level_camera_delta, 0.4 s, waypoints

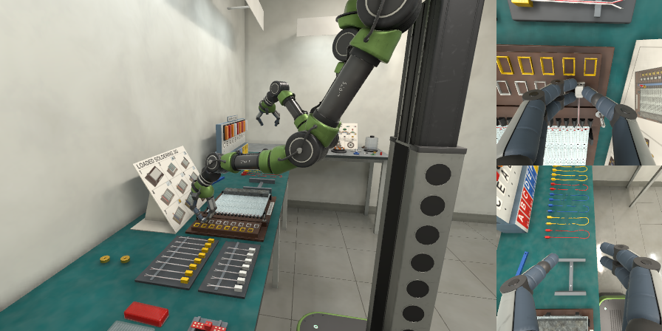R 117 111 1475, 14 78 61, 99 -7 -14, 62, tips 0 -40 146, 12 39 146, -12 39 147. L -175 437 933, 0 100 0, -96 0 28, 7, tips 0 12 145, 12 -12 146, -12 -11 146. Base. Camera 481, 0 24 97, 100 0 0

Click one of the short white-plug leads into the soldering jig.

R499500500500500500501t500500500i500500500m500500500 L506483494500496500507t500504500i500496500m500496500 B500500500
